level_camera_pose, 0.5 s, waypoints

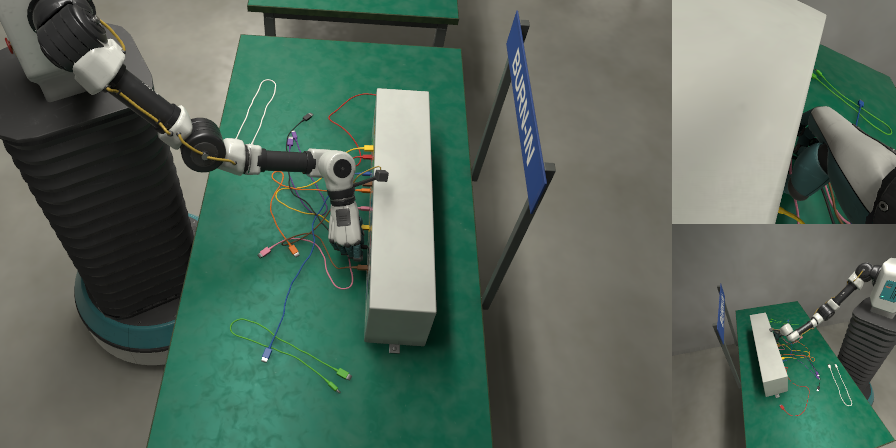R 101 1304 837, 30 95 -3, -9 0 -100, 8, tips 18 30 107, 18 62 108, 6 44 74, -10 40 66, -21 39 60. Base. Camera 1344, 3 82 57, 100 -3 0
R525826459530595497491500400008t500500500i500500500m500500500r500500500l500500500 B500500500

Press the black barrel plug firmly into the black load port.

R525826459530595497491500400000t500503499i501491500r500501500
